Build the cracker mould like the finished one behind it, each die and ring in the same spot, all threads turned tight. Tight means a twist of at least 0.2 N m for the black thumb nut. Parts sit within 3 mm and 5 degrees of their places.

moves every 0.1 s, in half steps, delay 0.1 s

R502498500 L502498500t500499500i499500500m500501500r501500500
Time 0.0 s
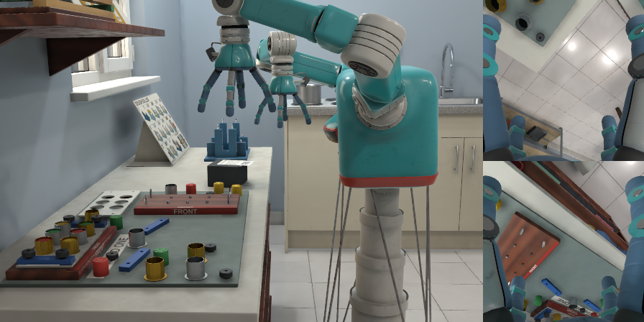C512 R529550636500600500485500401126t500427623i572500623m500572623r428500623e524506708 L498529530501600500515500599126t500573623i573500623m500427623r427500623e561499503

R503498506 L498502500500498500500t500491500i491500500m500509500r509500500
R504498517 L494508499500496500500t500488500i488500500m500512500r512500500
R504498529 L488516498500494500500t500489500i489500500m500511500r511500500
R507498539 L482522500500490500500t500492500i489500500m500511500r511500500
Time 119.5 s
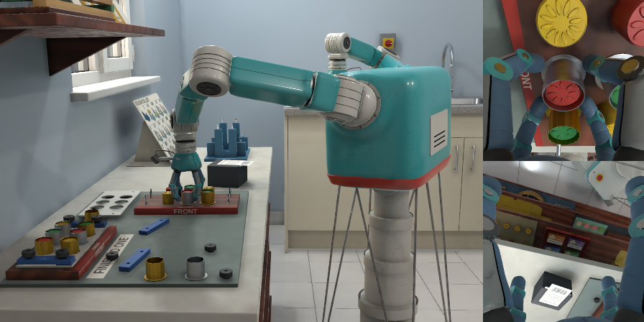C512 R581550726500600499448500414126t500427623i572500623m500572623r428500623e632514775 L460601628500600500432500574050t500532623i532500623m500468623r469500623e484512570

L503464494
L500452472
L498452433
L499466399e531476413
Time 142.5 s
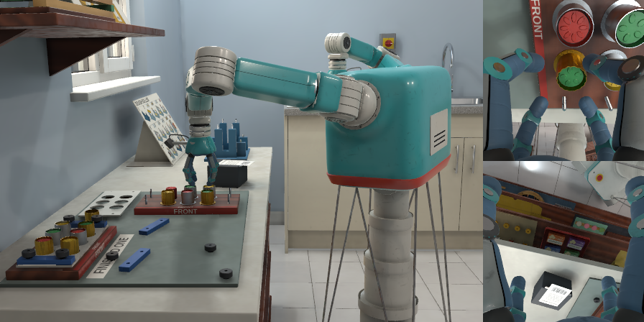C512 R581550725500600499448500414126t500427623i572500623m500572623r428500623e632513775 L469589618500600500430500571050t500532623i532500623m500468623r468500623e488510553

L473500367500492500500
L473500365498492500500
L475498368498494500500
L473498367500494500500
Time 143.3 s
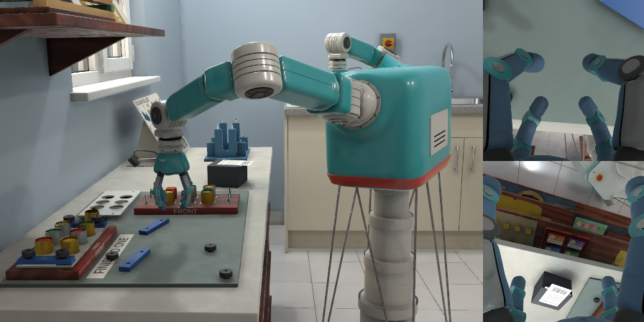C512 R581550725500600499448500414126t500427623i572500623m500572623r428500623e632513775 L457589561500600500422500563050t500532623i532500623m500468623r468500623e511510522

L473498367500492500500
L473498367500492500500
L472498369500492502500
L472498369500494502500
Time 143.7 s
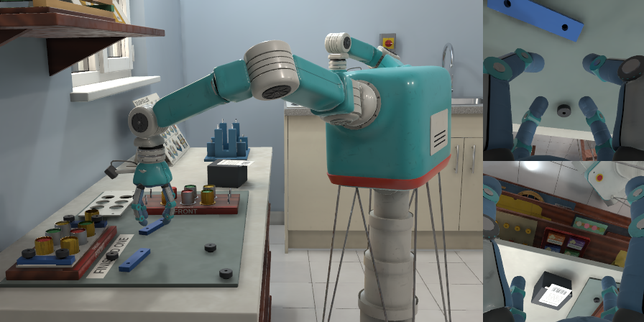C512 R581550725500600499448500414126t500427623i572500623m500572623r428500623e632513775 L450589529500600500418500557050t500532623i532500623m500468623r468500623e516510518

L472498373500494500500
L477500384498492500500
L478500400498492500500
L485504429e473512519
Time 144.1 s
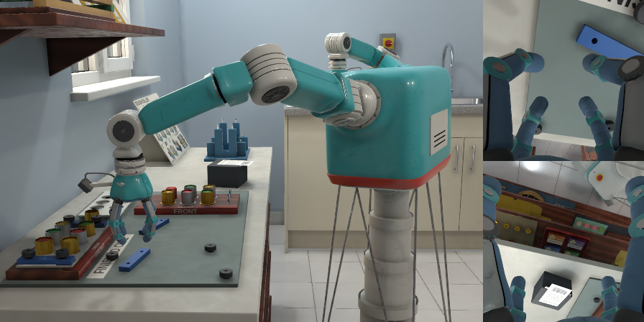C512 R581550725500600500448500414126t500427623i572500623m500572623r428500623e632513775 L445590508501600500415500553050t500532623i532500623m500468623r468500623e512513520

L492508455500496502500
L495502479
L501500492
L500498498
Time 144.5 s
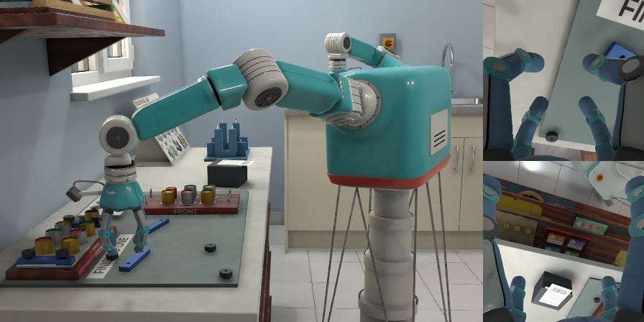C512 R581550725500600500448500414126t500427623i572500623m500572623r428500623e632513775 L444591502500600500414500552050t500532623i532500623m500468623r468500623e510514522

hold
hold
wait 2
B500500497
B499500488
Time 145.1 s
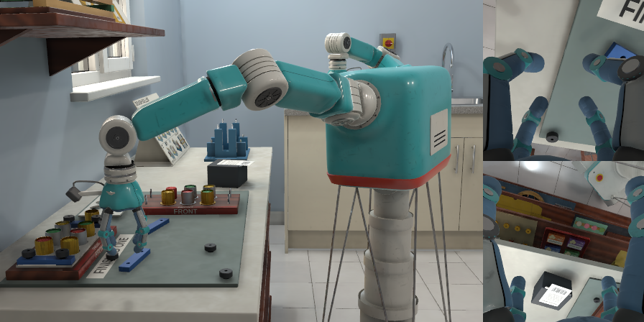C512 R581550726500600499448500415126t500427623i572500623m500572623r428500623e632513775 L444591502500600500415500552050t500532623i532500623m500468623r468500623e510514522

B497500473
L500498502 B496500458
R504496501 B496499447
R502498502 L498498504 B495498438
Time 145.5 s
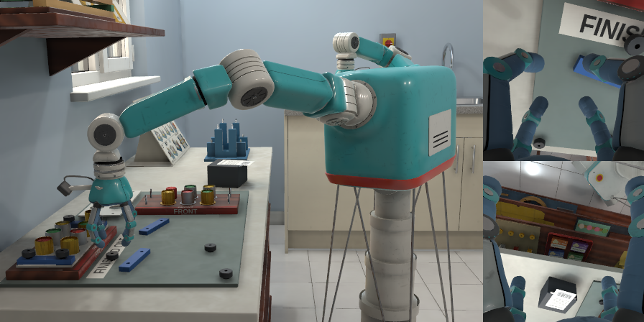C512 R591550726500600500440500420126t500427623i572500623m500572623r428500623e647513770 L432591517500600500420500560050t500532623i532500623m500468623r468500623e499514531

B494497429
L500498500500502500500 B493495424
L500498500 B493493421
B493492418
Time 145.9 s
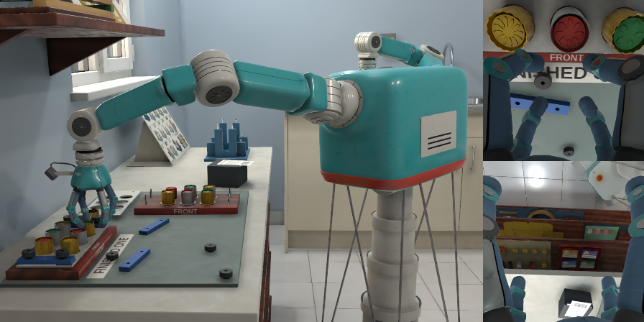C512 R613550724500600500424500435126t500427623i572500623m500572623r428500623e674513756 L412591556500600500436500577050t500532623i532500623m500468623r468500623e482514551

B494490419
L500498500 B495489425
B495487436
L500498498 B495485449
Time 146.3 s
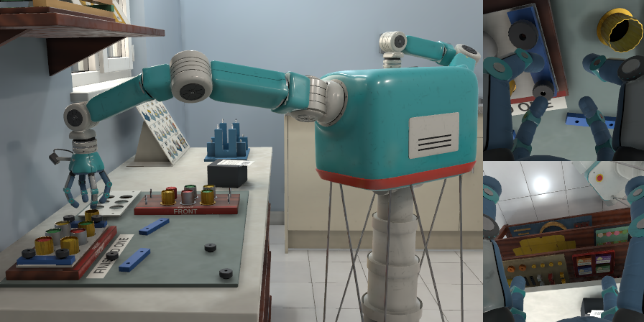C512 R630550719500600500413500451126t500427623i572500623m500572623r428500623e697513739 L401591591500600500451500587050t500532623i532500623m500468623r468500623e469514574

B496484462
L502498498 B498482477
L502498498
R498498502 L500498498500498500500
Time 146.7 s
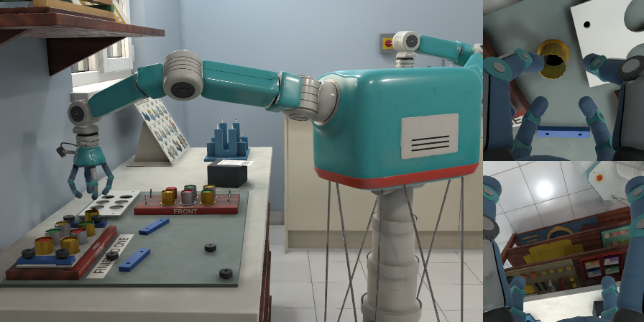C512 R635550718500600499410500456126t500427623i572500623m500572623r428500623e705513731 L399591603500600500457500590050t500532623i532500623m500468623r468500623e465514584

L501498494
hold
L500498498
hold
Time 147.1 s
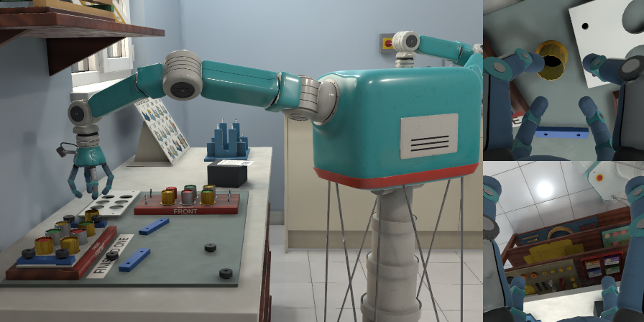C512 R635550718500600500410500456126t500427623i572500623m500572623r428500623e704513732 L399591602500600500456500590050t500532623i532500623m500468623r468500623e465514584

hold
hold
hold
hold
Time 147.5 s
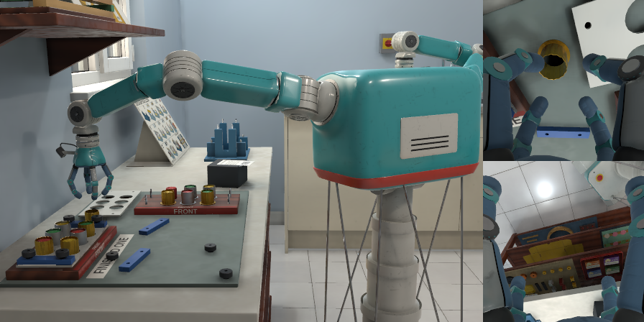C512 R635550718500600500410500455126t500427623i572500623m500572623r428500623e704513732 L400591602500600500455500589050t500532623i532500623m500468623r468500623e466514583

L502518486 B500500500
L501536474
L501542480
R502496496 L501538494
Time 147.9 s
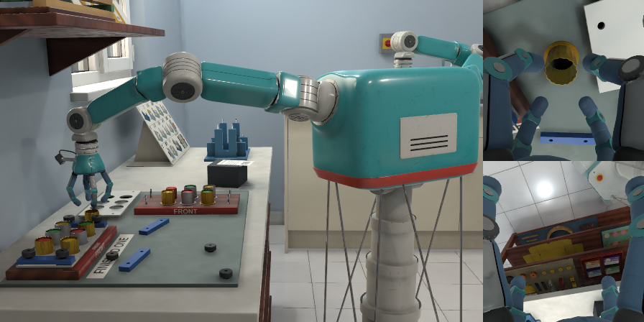C512 R634550718500600499411500455126t500427623i572500623m500572623r428500623e704513733 L400597598500600500455500589050t500532623i532500623m500468623r468500623e465516584

L502532500
R502498500 L499528504
L500522502
L500514500
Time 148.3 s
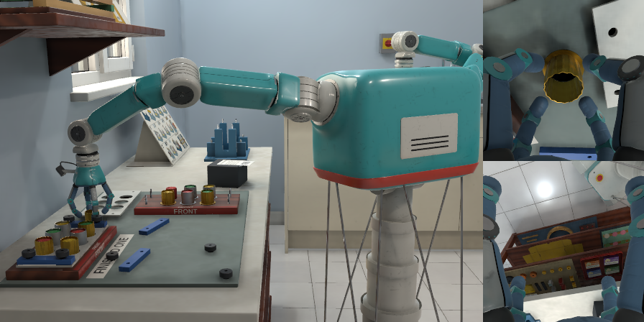C512 R635550718500600500411500455126t500427623i572500623m500572623r428500623e704513732 L400604598500600500455500589050t500532623i532500623m500468623r468500623e464519586

hold
hold
hold
L502498496
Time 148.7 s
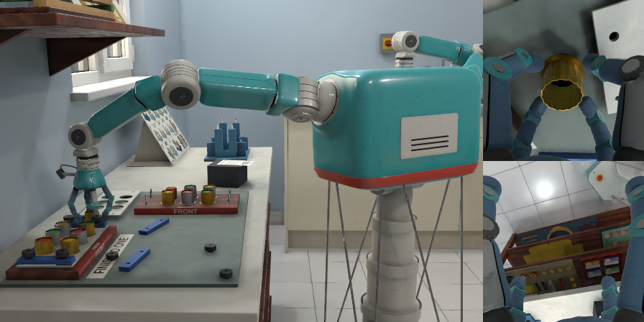C512 R635550718500600500411500455126t500427623i572500623m500572623r428500623e704513732 L399605599500600500455500589050t500532623i532500623m500468623r468500623e463520586

R500498498
L501498496t500497500i497500500m500504500r503500500
Lt500492500i493500500m500507500r507500500
R498498500 L501498496t500497499i494500499m500506499r506500499
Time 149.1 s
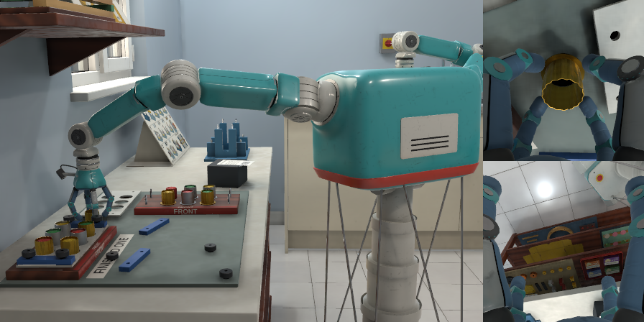C512 R635550718500600500410500455126t500427623i572500623m500572623r428500623e704513732 L400605598500600500455500589045t500529623i530500623m500471623r471500623e464520586

Lt500498500i498500500m500502500r502500500
Lt500496500i496500500m500504500r504500500
Lt500497501i497500501r503500501
Lt500496501r504500501
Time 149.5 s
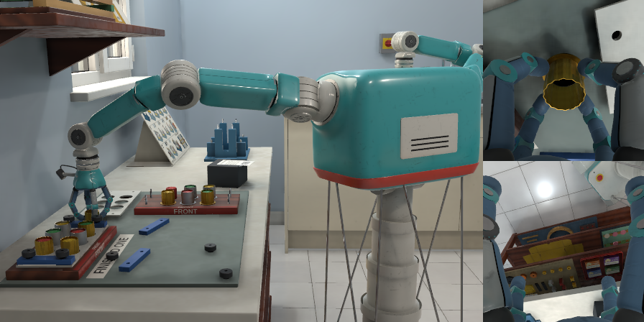C512 R635550718500600500410500455126t500427623i572500623m500572623r428500623e704513732 L400605598500600500455500589036t500525623i525500623m500476623r475500623e464520586

Lt500499499i498500499m500503499r503500499
Lt500495498i493500497m500508497r508500497
Lt500491496i487500495m500513495r513500494
Lt500491496i488500495m500513495r513500494
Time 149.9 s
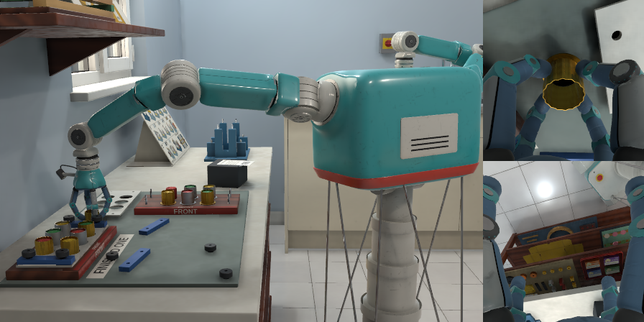C512 R634550718500600500410500455126t500427623i572500623m500572623r428500623e704513732 L400605598500600500455500589033t500523623i523500622m500477622r477500623e464520586

L502492500t500492497m500511496r512500495
L502486500
L500470498t500493497m500511495
L504452502
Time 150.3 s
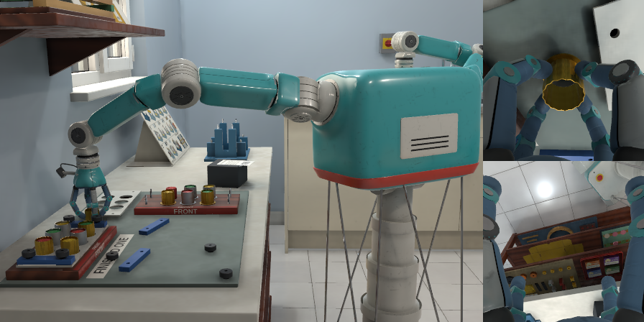C512 R634550718500600500410500455126t500427623i572500623m500572623r428500623e704513732 L400602598500600500455500590032t500523622i523500622m500477622r477500622e464518585

L522432519
L543422540
L569442561500496500500t500492497m500512496r512500495
L587474580500492500500t500491496i487500494m500514494r514500494
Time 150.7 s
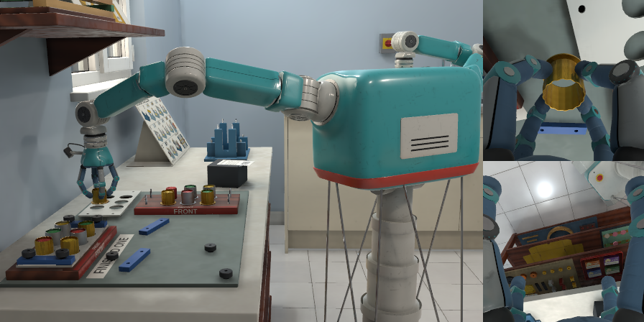C512 R635550718500600500410500455126t500427623i572500623m500572623r428500623e704513732 L409589606500600500454500589032t500523622i523500622m500477622r477500622e469511576

L593492589500488500500t500489495i485500493m500516493r516500492
L595496591500482498500i484500493r517500492
L597498589500480498500t500491496i487500495m500514494r514500494
L596500587500480498500t500493498i490500497m500511496r511500496
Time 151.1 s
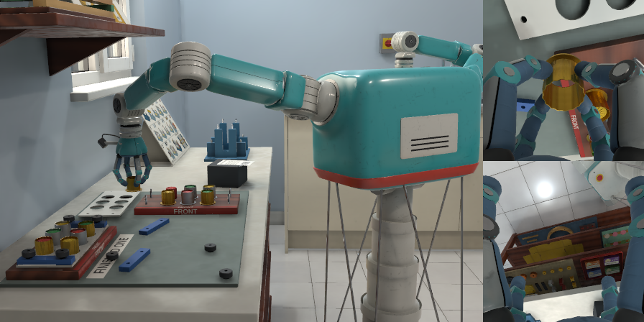C512 R635550718500600500410500455126t500427623i572500623m500572623r428500623e704513732 L431589628499600500443500582032t500523622i523500622m500477622r477500622e471509573

L585500577500480500500t500493497i490500496
L572500566500480500500
L552504547500484498500
L532506530502490498500
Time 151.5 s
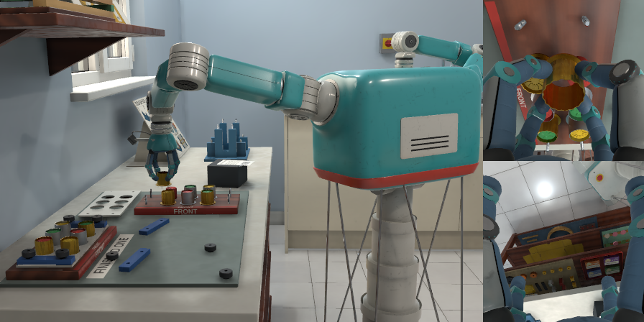C512 R635550718500600500410500455126t500427623i572500623m500572623r428500623e704513732 L445590641500600500433500575032t500523622i523500622m500477622r477500622e469509577

L514504514
L506500503500498500500
hold
hold
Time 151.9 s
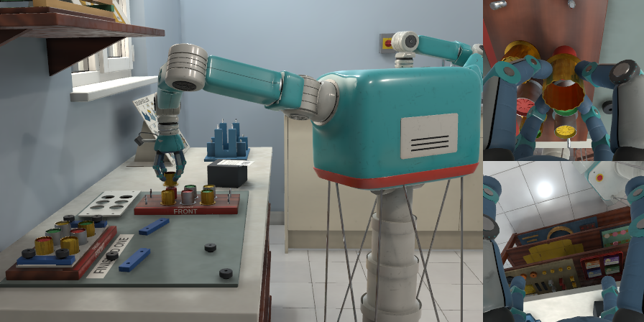C512 R635550718500600500410500455126t500427623i572500623m500572623r428500623e704513732 L446590642500600500432500574032t500523622i523500622m500477622r477500622e468509579

hold
hold
L500514502
L502532502
